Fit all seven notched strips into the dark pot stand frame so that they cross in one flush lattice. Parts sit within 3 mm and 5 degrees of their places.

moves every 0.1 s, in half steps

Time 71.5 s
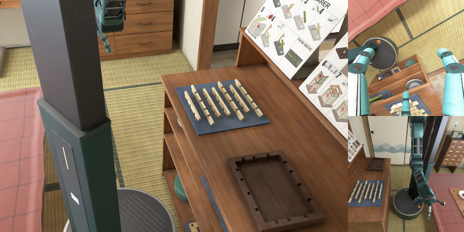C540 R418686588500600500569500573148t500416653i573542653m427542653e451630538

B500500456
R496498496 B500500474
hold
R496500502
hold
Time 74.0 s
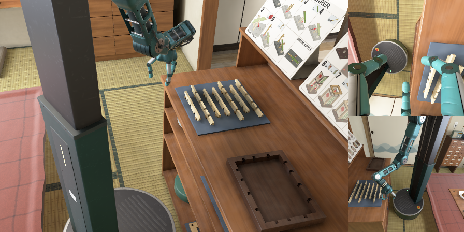C540 R502712570493600494597505478081t500445653i540523653m460523653e486640517

R623528444500546494500t500508500i489494500m511494500
R625530440502546494500t500509500i489494500m511494500
R623532438504546492500t500512500i489494500m511494500
R621532436504548490500t500512500i493496500m506496500
R611532438504546490500t500513500i495497500m505497500
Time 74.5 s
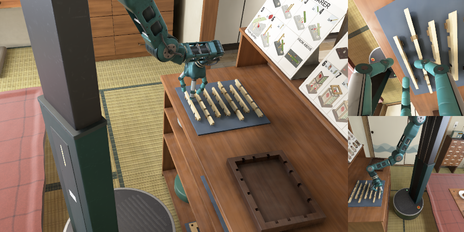C540 R534720554497600498580502440049t500461653i526515653m474515653e498639510

R579528453504532492500t500513500i496498500m504498500
R544524473502518494500t500503499i495497498m505497498
R516514492t500510496i485491494m515491494
Rt500504500i499500500m501500500
Rt500509498i493496497m507496497
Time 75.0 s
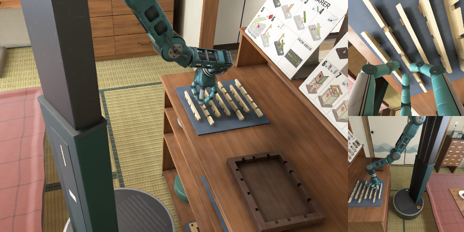C540 R542724549500600500572500430026t500474651i517510651m483510651e503637508

Rt500497502i507504503m493504503
R500502502t500502501i503502502m497501502
R500518504502500500500t500502501i500500502m500500502
R500532506502498498500
R498532504t500505500i496498500m504498500
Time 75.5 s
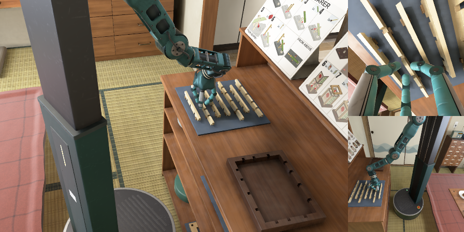C540 R542728550500600500573500431025t500478652i517510652m483510652e506635509

R496520500t500504500i496498500m504498500
R496510498t500504500i496498500m504498500
R496504498t500504500i496498500m504498500
Rt500504500i496498500m504498500
Rt500504500i501500500m504498500
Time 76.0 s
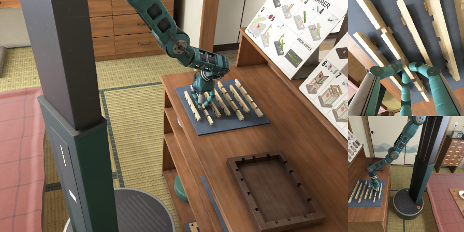C540 R541730550501600501573500431015t500484652i514508653m487508653e507634510

Rt500504501m505497500
Rt500505500m505497499
Rt500505500m505497499
Rt500506500m505497500
Rt500505500m505497500
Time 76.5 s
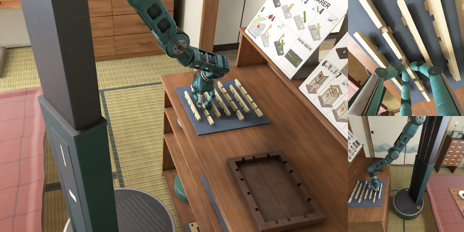C540 R541730549501600500573500431008t500491653i517510653m492504653e507634510

hold
Rt500509495i486492493m512493492
Rt500517488i476486485m522487482
Rt500523483i469482477m529483473
Rm528484475
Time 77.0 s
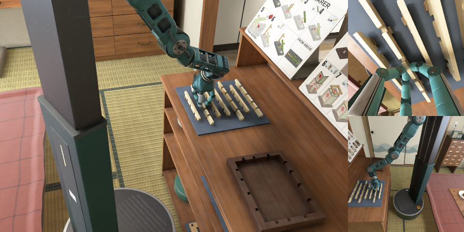C540 R541730549501600500573500431003t500494651i515508652m495503652e507634510

R500496500
R500486500t500522486i470483479
R500474498
R504458494500494500500
R510448488502484500500
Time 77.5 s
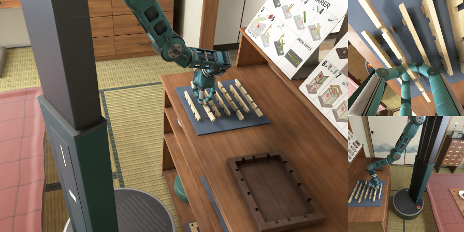C540 R542724549501600501575500433003t500494651i514508652m495503652e503637508

R530456466504456496500
R547472441506430494500
R559478427508414494500
R561480421508410494500
R559482417508410494500
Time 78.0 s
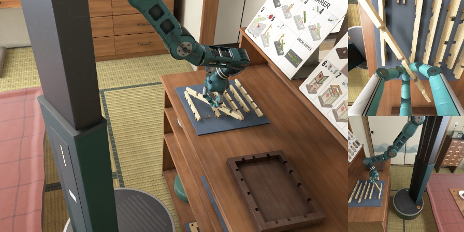C540 R555716533504600509600497493003t500494651i514508652m495503652e512633505

R557486415506408492500
R555488413502408492500
R553490413500408492500
R555490413498408492500
R555492411498406492500
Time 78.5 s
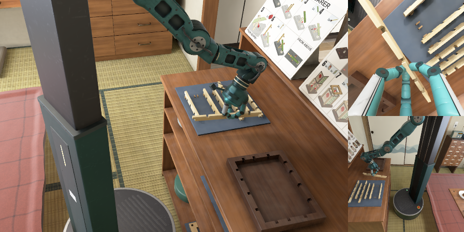C540 R569714510501599514574490567003t500494651i514508652m495503652e523626501

R555494411496406494500
R553496411496408494500
R555498413494408494500
R555502413494406494500
R555508415494406492500
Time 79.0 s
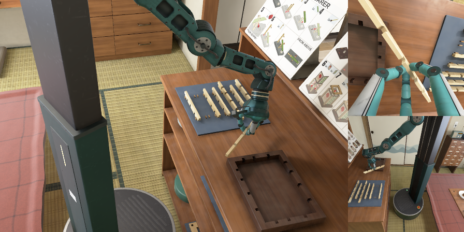C540 R582713488494599509501491600003t500494651i514508652m495503652e527623495

R555512415494408492500
R553516417494408490500
R551516423494410488500
R539516437494426488500
R527510458494448490500
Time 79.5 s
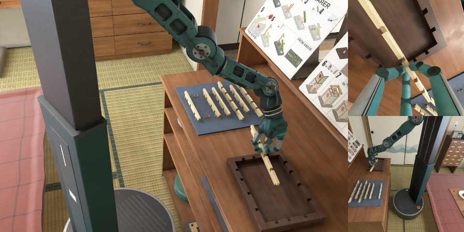C540 R594717468498600501434497575003t500494651i514508652m495503652e528623485

R516504480496474492500
R506502494498490496500
Ri470483478
hold
hold
hold
